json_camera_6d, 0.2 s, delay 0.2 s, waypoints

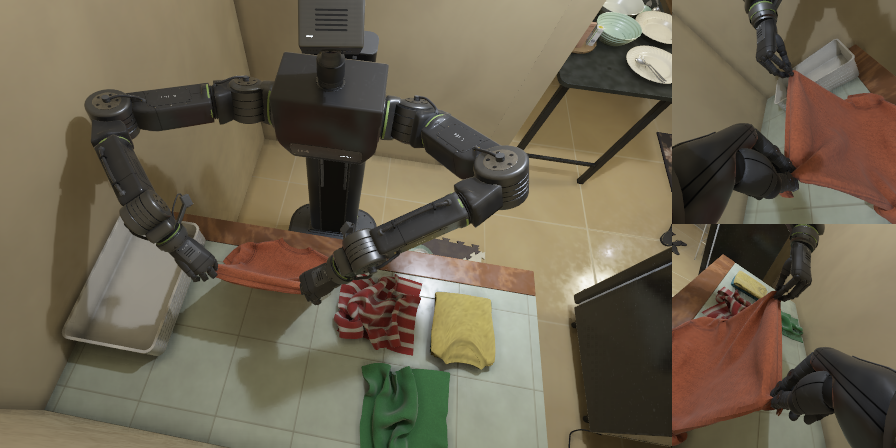R -290 103 856, -2 46 89, 79 55 -26, 0, tips 14 39 105, 19 45 106, 4 44 107, -11 38 102, -23 39 92. L -47 145 840, -2 46 89, 96 -24 14, 0, tips 13 -33 105, 18 -43 106, 5 -43 106, -10 -38 102, -23 -40 92. Base. Camera 1909, 2 -46 -89
{"right": {"position": [-0.290, 0.103, 0.856], "rotation": [0.609, -0.699, 0.375, 0.793, 0.549, -0.265], "gripper": 0.000, "thumb": [0.014, 0.039, 0.105], "index": [0.019, 0.045, 0.106], "middle": [0.004, 0.044, 0.107], "ring": [-0.011, 0.038, 0.102], "little": [-0.023, 0.039, 0.092]}, "left": {"position": [-0.047, 0.145, 0.840], "rotation": [-0.279, -0.855, 0.438, 0.960, -0.239, 0.144], "gripper": 0.000, "thumb": [0.013, -0.033, 0.105], "index": [0.018, -0.043, 0.106], "middle": [0.005, -0.043, 0.106], "ring": [-0.010, -0.038, 0.102], "little": [-0.023, -0.040, 0.092]}, "base": [0.000, 0.000, 0.000]}

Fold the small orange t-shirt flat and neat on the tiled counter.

{"right": {"position": [-0.298, 0.152, 0.873], "rotation": [0.621, -0.689, 0.374, 0.783, 0.560, -0.270], "gripper": 0.000, "thumb": [0.020, 0.079, 0.076], "index": [0.015, 0.019, 0.092], "middle": [0.005, 0.030, 0.099], "ring": [-0.010, 0.039, 0.102], "little": [-0.023, 0.040, 0.092]}, "left": {"position": [-0.054, 0.194, 0.856], "rotation": [-0.265, -0.859, 0.438, 0.964, -0.228, 0.136], "gripper": 0.000, "thumb": [0.019, -0.077, 0.075], "index": [0.015, -0.017, 0.091], "middle": [0.004, -0.030, 0.098], "ring": [-0.010, -0.039, 0.103], "little": [-0.023, -0.041, 0.092]}, "base": [0.001, 0.000, 0.000]}
